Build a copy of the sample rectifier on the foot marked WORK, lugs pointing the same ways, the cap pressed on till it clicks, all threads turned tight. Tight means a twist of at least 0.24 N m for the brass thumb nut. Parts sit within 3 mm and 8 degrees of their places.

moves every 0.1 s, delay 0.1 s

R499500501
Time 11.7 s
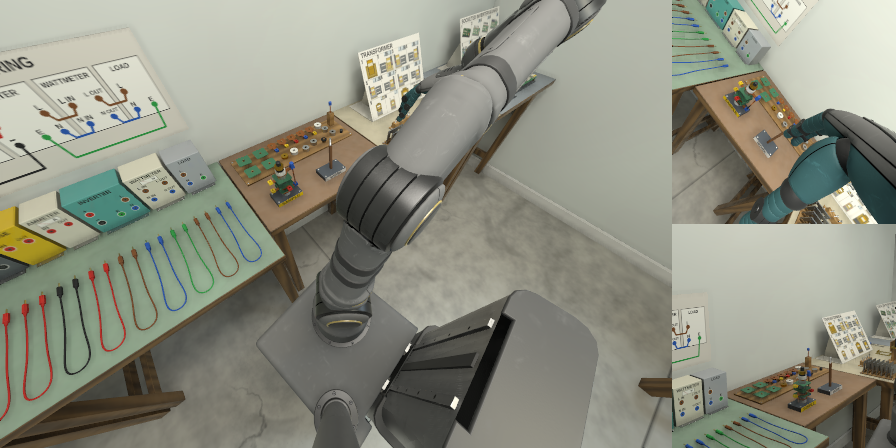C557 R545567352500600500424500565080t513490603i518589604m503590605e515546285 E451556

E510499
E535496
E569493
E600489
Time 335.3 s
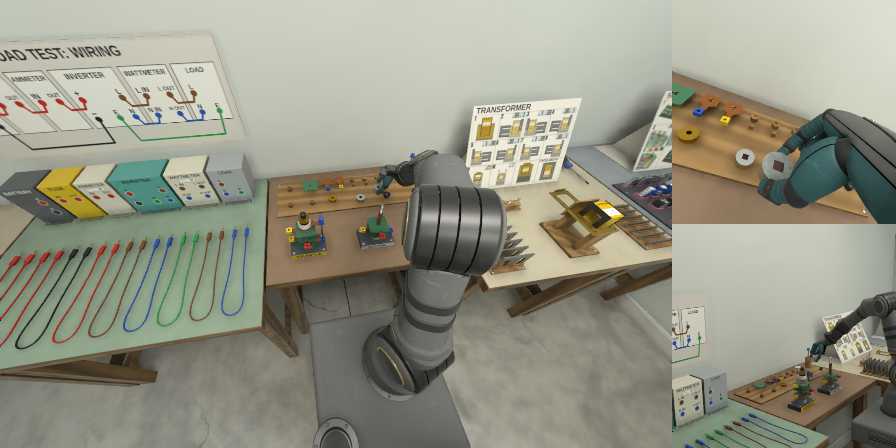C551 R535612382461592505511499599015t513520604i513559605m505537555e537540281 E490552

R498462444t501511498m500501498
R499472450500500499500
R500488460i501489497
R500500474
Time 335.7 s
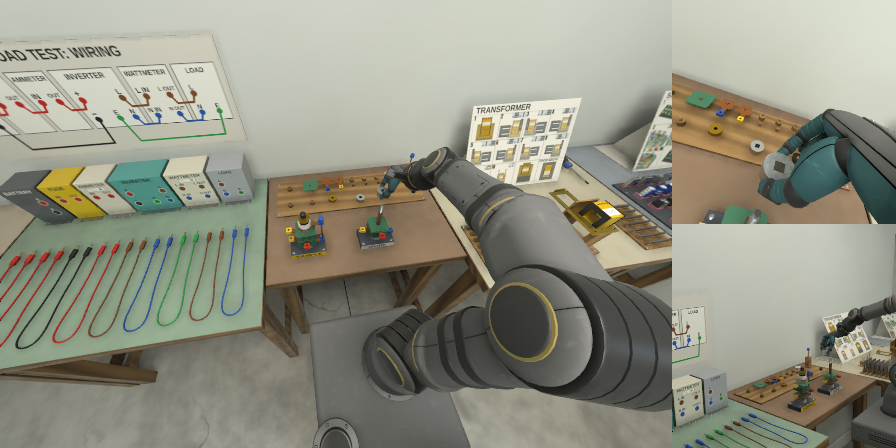C551 R534601365461592505511499599015t513520604i513558606m505538553e549542259 E490552

R500504487
Rt501507498i501493498
Rt501505499i501496499m500500501
Rm500499502
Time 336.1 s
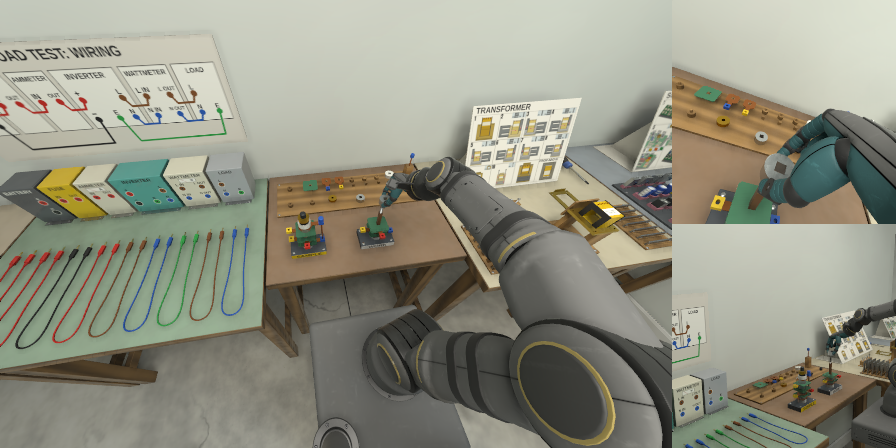C551 R534602360461592505511500599016t513520604i513558605m505538553e550543255 E490552

hold
Rt500505499m500499502
R499502501500494500500
R497504502500488500500
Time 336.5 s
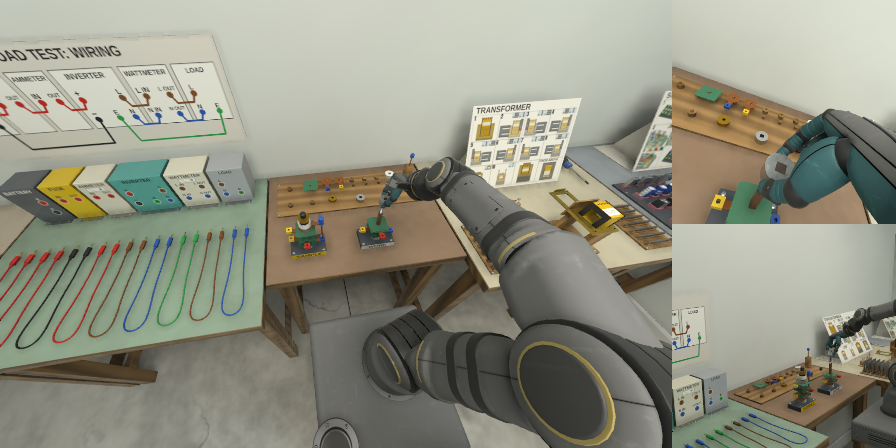C551 R534602360461592505511500599015t513520604i513558605m505537555e550543255 E490552

R497509502
R498514501500493500500
R499518501
R500519500
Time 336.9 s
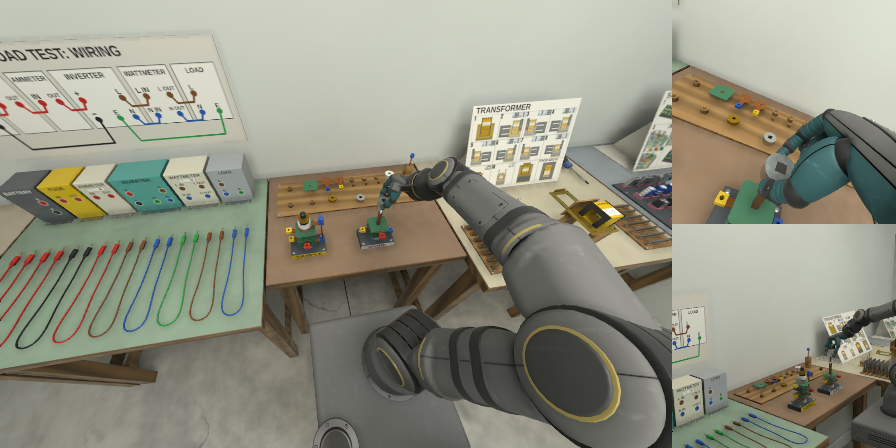C551 R533605360461592501500500600015t513520604i513558605m505537556e552543258 E490552

R500519501
R501520501
R500521501
R500523501
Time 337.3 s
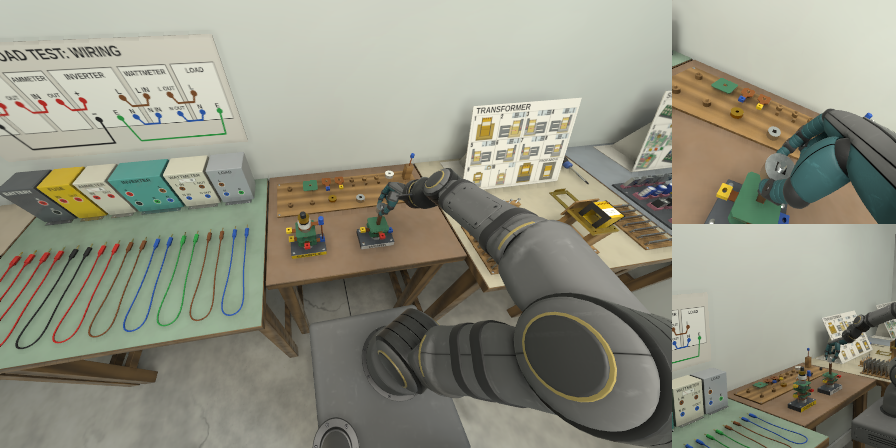C551 R533612360461592500500500600015t513520604i513558605m505537556e553542261 E490552

R500526500
R500529501
R500528501
R501523501
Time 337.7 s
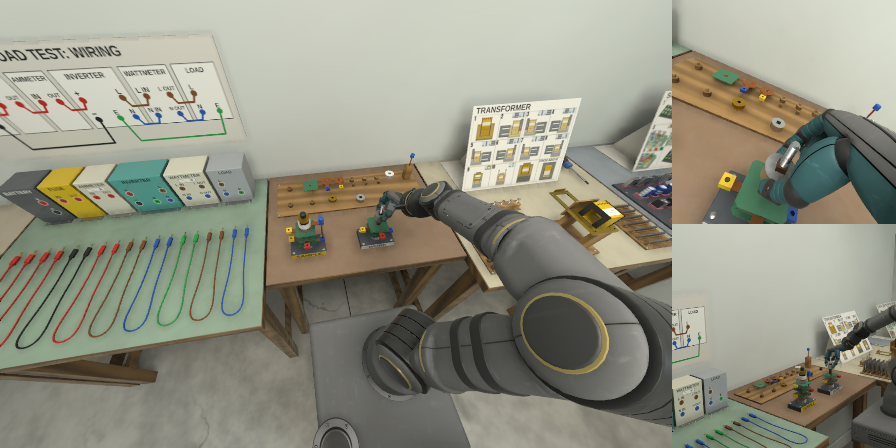C551 R533620360461592500500499600015t513520604i513558605m505537556e554542265 E490552

R501515500
hold
hold
R500500501
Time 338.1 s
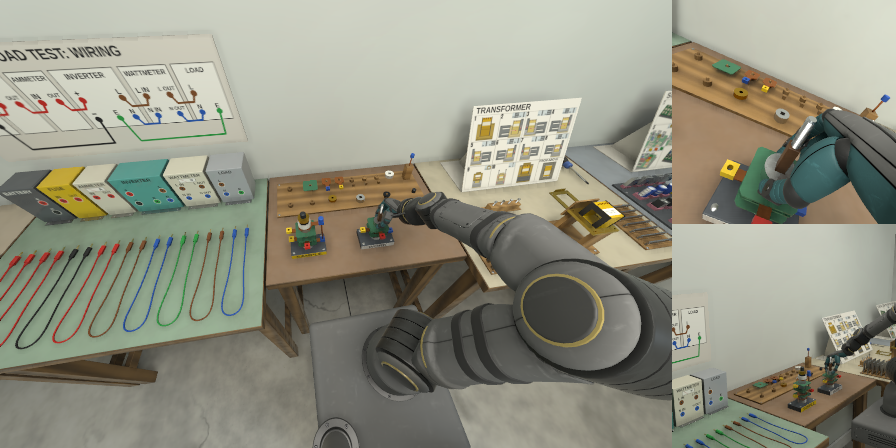C551 R533625360461592500500500600015t513520604i513558605m505537556e556542267 E490552

hold
hold
hold
Re495498501
Re490497502
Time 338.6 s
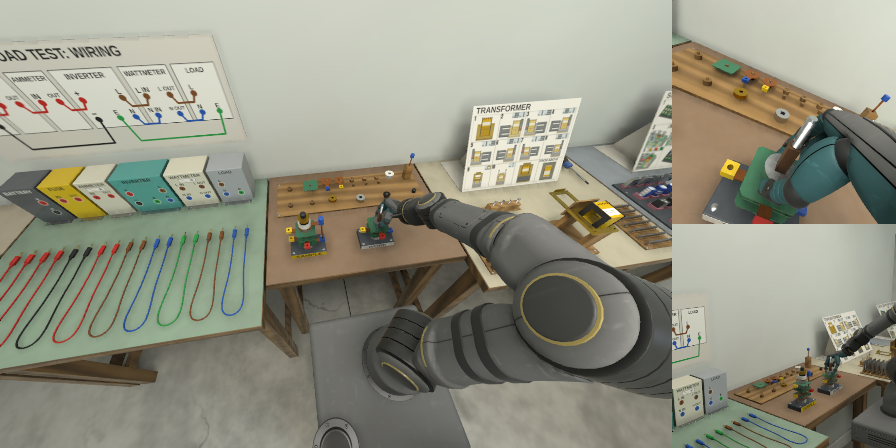C551 R533625360461592500500499600015t513519604i513558605m505537556e555542267 E490552

hold
hold
hold
hold
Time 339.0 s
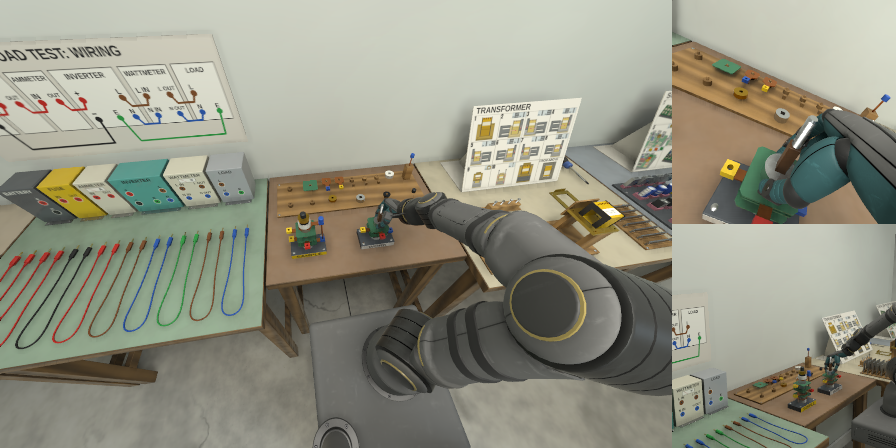C551 R533625360461592500500500600015t513519604i513558605m505537556e553541268 E490552

Rt501504499i500496499
Rt501502500i500499500
Rt500499500i500501500
Ri500501500
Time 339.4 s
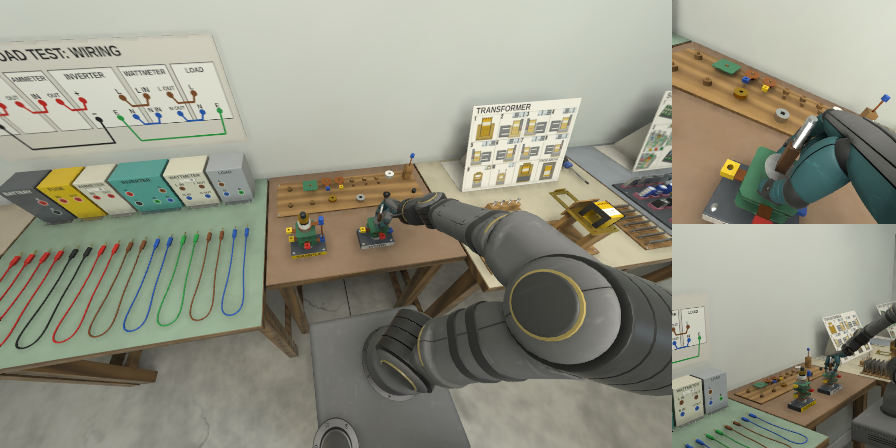C551 R533625360461592500500500600016t513519604i513559605m505537556e553541268 E490552

Rt499498500i500502500
Rt500498500i500502500
Rt500495500i500505500
Rt500490500i500510500m500500503
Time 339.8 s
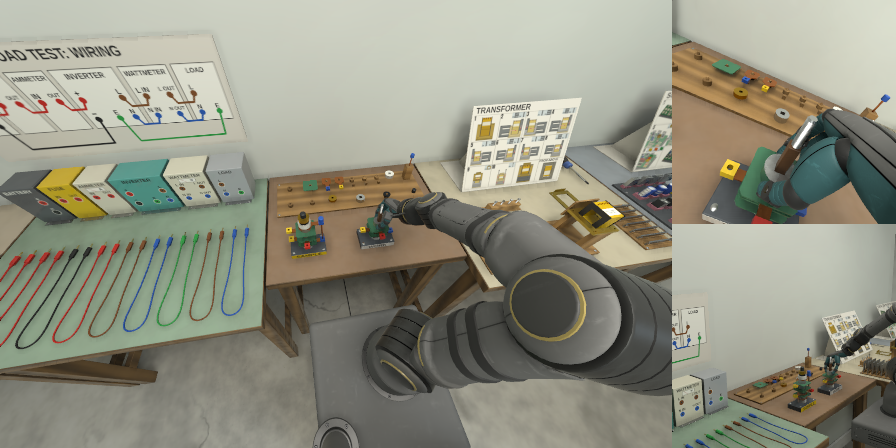C551 R533625360461592500500500600020t513516604i513562605m505537556e553541268 E490552

Rt500485500i500515500m500500505
Rt500482500i500518500m500500505
Rt500484500i500514500m500500504
Rt500488499i500511499
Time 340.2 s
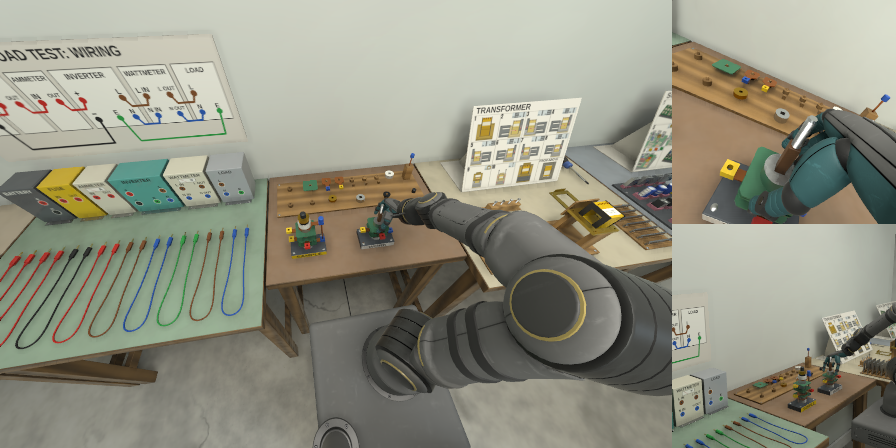C551 R533625360461592500500500600048t513498605i513581606m505537561e553541268 E490552

Ri500506499
hold
hold
hold
hold
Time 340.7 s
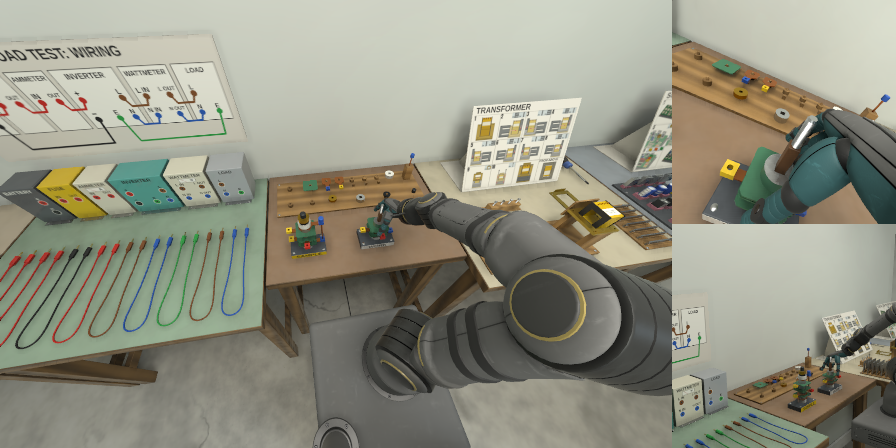C551 R533625360461592500500500600057t513492604i513587604m505537562e553541268 E490552

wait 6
R507492501
R516482503500499500500
R521478514499498500500e490497508
R520482527499497501500e477494530
R515489536498496500500e446493554
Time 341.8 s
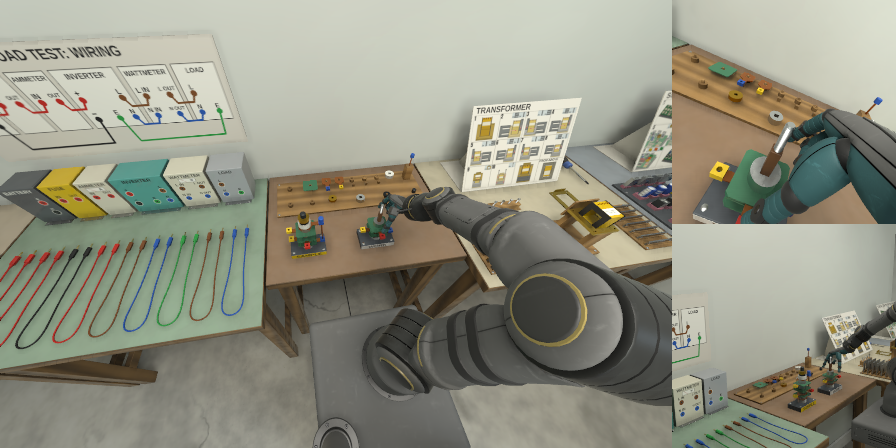C551 R538620362461592500499500600057t513492604i513587604m505537562e550541270 E490552

R506495538500496500500e420500566
R498500536502496499500e422509563
R492504534e442515552
R490507533502498500500
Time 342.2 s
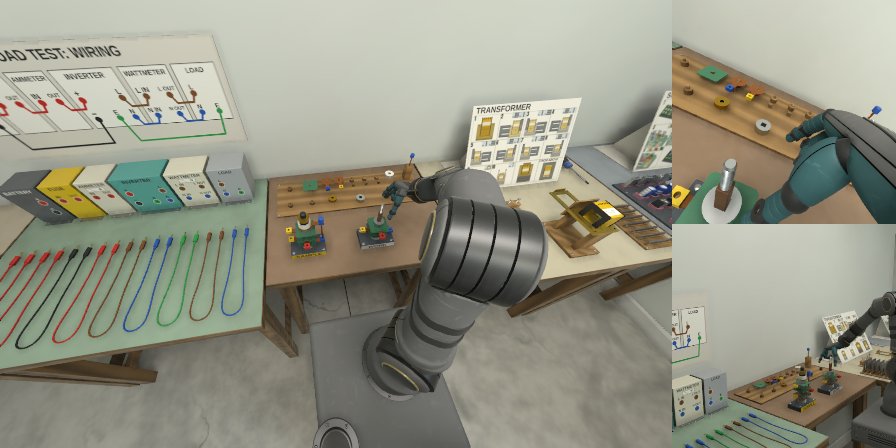C551 R539619374461592497494501600057t513492604i513587604m505537562e527542289 E490552

R485513538501498500500
R477518547500497500500
R470522554500496500500
R464523557500496501500e480536546
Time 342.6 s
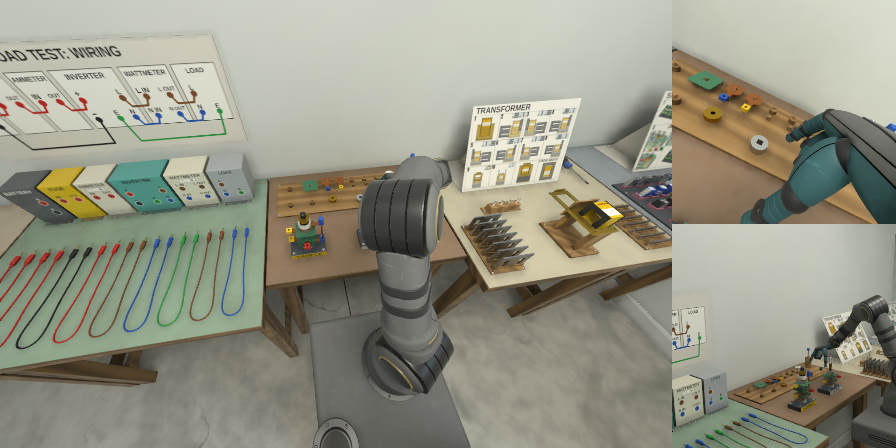C551 R534623387462592497491500600057t513492604i513587604m505537562e519550304 E490552

R461522556500497501500
R458521555500497501500
R458519553
R458518551501498500500
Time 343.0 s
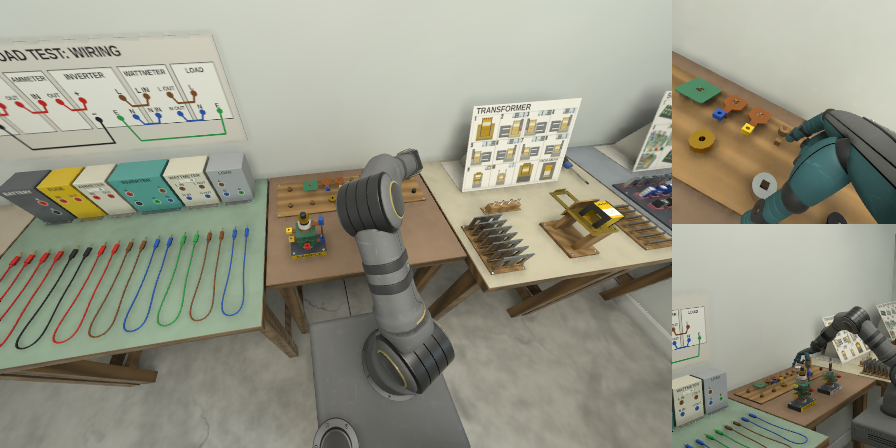C551 R521630405461592494486501599057t513492604i513587604m505537562e514562317 E490552

R464516545501498500500
R472513537
R483508524
R491504513
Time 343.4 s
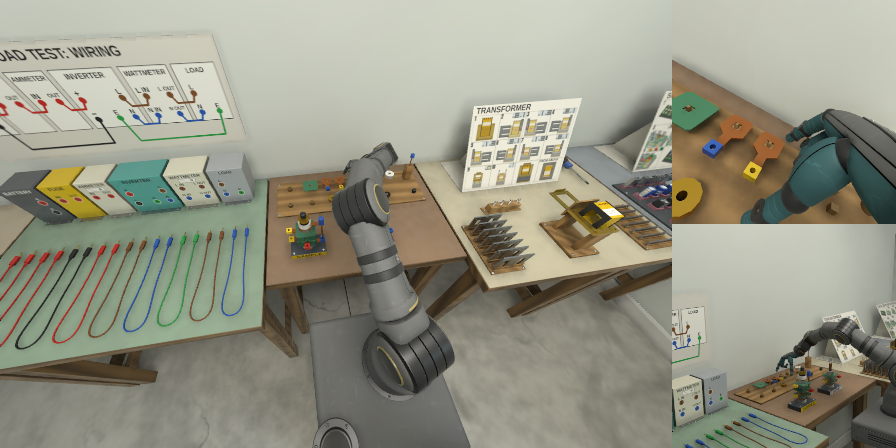C551 R510636419462592493484501599057t513492604i513587604m505537562e514573325 E490552

hold
hold
R501499500
hold
R499501501
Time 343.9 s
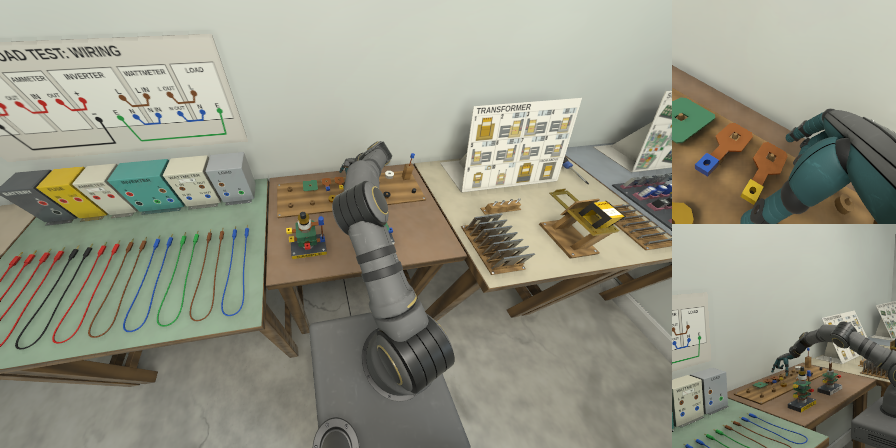C551 R508636421461592494484500599057t513492604i513587604m505537562e513574325 E490552

R494506505
R491513507e497513506
R492520506500499500500e497515506
R496521503e497513505
